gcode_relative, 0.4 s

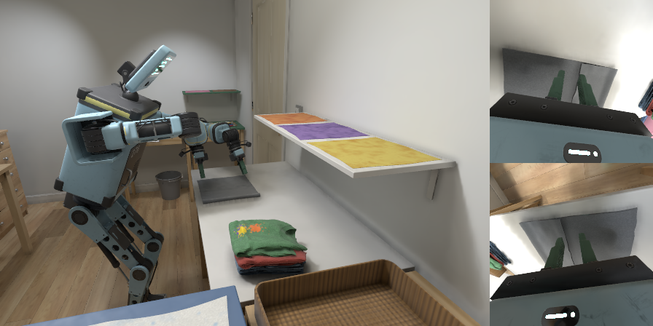R 390 69 68, 18 -35 -92, -18 91 -38, 29. L 608 116 67, 33 -31 -89, 19 -90 39, 26. Base. Camera 572 -1277 598, 3 95 -33, 100 -3 -1

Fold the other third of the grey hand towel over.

T1 G91 G1 X-10.9 Y40.9 Z-5.9 A11.1 B2.1 C0.2 S28.9
T2 G91 G1 X-6.1 Y42.7 Z-6.1 A11.4 B1.6 C0.1 S26.3
